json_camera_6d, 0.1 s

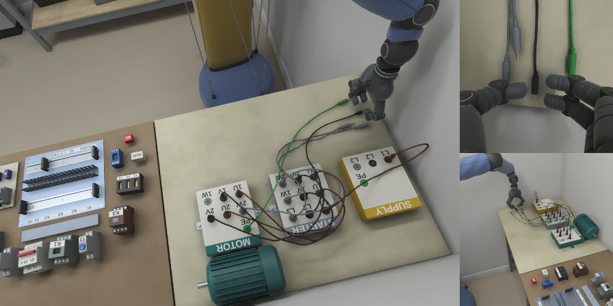R 441 -153 903, 10 39 91, -27 -87 41, 23, tips 0 -23 159, 15 22 160, -15 22 160. Camera 846, -9 -39 -92
{"arm": {"position": [0.441, -0.153, 0.903], "rotation": [-0.957, 0.291, -0.017, -0.272, -0.873, 0.405], "gripper": 0.023, "thumb": [0.000, -0.023, 0.159], "index": [0.015, 0.022, 0.160], "middle": [-0.015, 0.022, 0.160]}}

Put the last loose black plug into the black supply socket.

{"arm": {"position": [0.442, -0.152, 0.903], "rotation": [-0.958, 0.288, -0.016, -0.269, -0.874, 0.406], "gripper": 0.023, "thumb": [0.000, -0.023, 0.159], "index": [0.015, 0.021, 0.160], "middle": [-0.015, 0.022, 0.160]}}
